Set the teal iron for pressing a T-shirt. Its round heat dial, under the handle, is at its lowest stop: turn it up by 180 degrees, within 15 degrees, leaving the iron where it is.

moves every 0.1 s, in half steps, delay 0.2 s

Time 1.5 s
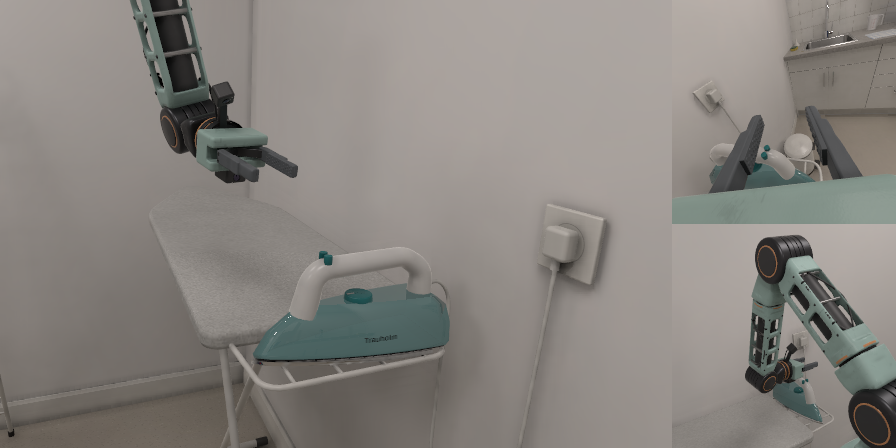C514 R485526404567518428426503433048e418426424

R532628572504468509500e549592545
R531626556504470509500e547592535
R526614539502474508500e541586529
R524598527503480506500e534576521
R516570516503486504500e525554513
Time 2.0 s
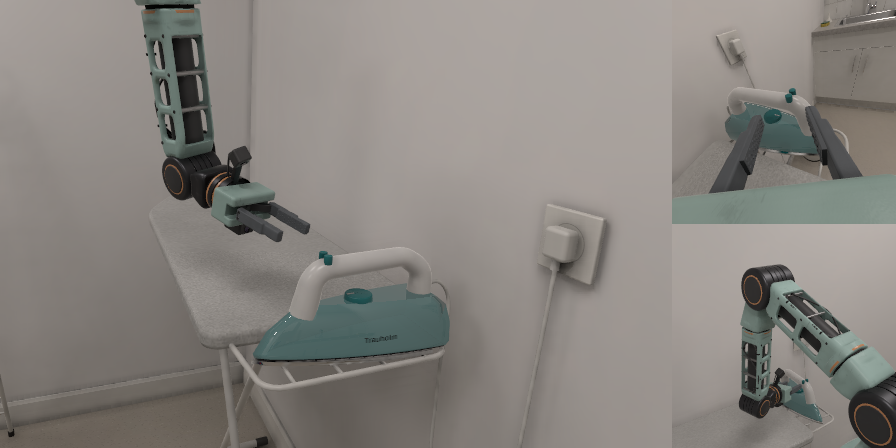C514 R491550420579523443441500419048e427443435

R511540506
hold
R500504500500498500500
hold
R500500500
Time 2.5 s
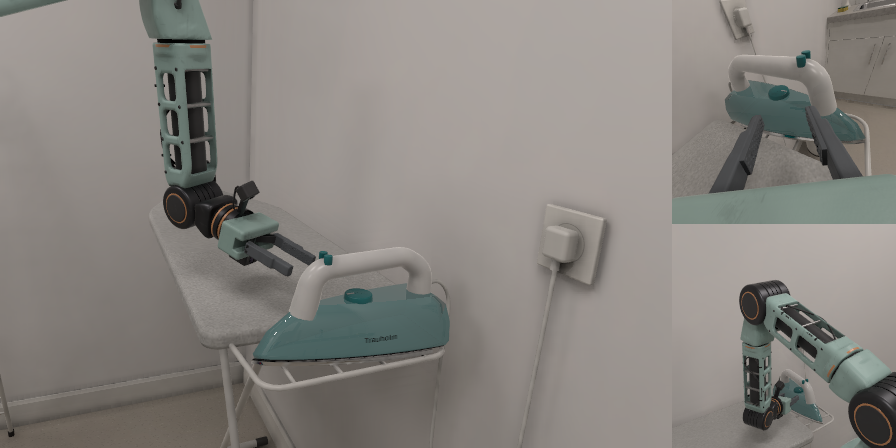C514 R493561422582526450448500415048e432454438

R505500498
R528500490
R551502482
R569506474
R575510468
R574514465e531520469
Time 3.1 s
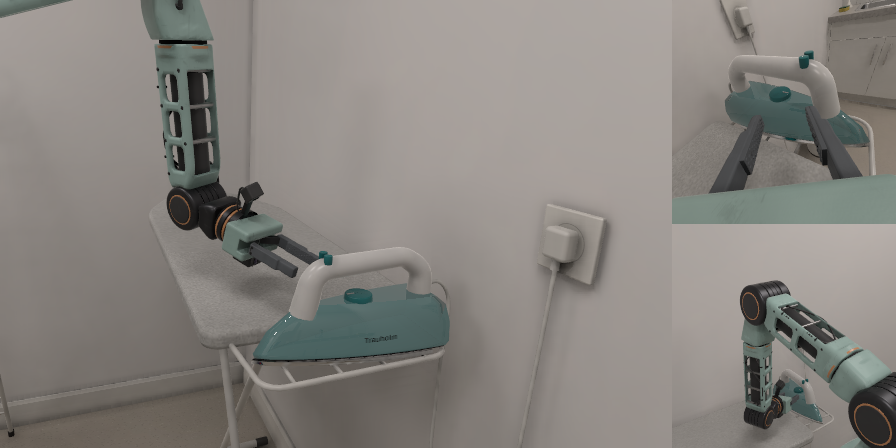C514 R496562422583526450448500415048e433454437

R570516463500498500500
R562516465
R550514470
R537510479
R525506484
